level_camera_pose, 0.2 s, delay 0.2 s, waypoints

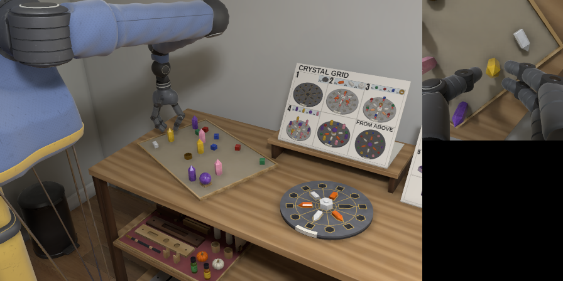R -242 899 1770, 1 100 -1, -97 1 25, 33, tips 0 -28 177, 15 27 178, -15 27 178. Base. Camera 981, -3 48 87, 100 7 0
R439725692501600499403501525033t500500500i500500500m500500500 B500500500

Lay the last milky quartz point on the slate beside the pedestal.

R432717690501600499401501514031 B500501500
